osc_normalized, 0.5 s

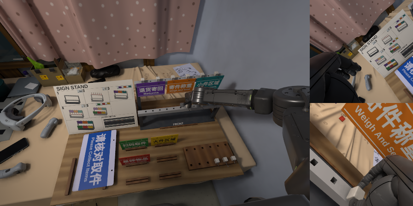R 600 -265 202, 0 -10 -100, 100 0 0, 9, tips 12 26 104, 12 56 105, 5 38 53, -9 35 47, -18 35 43. L 266 385 582, 0 0 -100, -100 0 0, 81, tips 13 10 103, 18 -89 104, 3 -90 105, -11 -90 102, -24 -88 86. Base. Head -8 50. Camera 129 -10 820, 64 -9 -77, -14 -99 0

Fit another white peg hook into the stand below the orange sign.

[0.000, 0.000, 0.000, 0.000, 0.000, 0.000, 0.55, -0.001, -0.050, 0.001, -0.001, 0.035, 0.000, 0.000, -0.010, 0.036, 0.002, -0.007, 0.021, -0.002, -0.006, 0.016, 0.000, 0.000, 0.000, 0.000, 0.000, 0.000, -1.00, 0.000, 0.000, 0.000, 0.000, 0.000, 0.000, 0.000, 0.000, 0.000, 0.000, 0.000, 0.000, 0.000, 0.000, 0.000, 0.000, 0.000, 0.000, 0.000, 0.000]
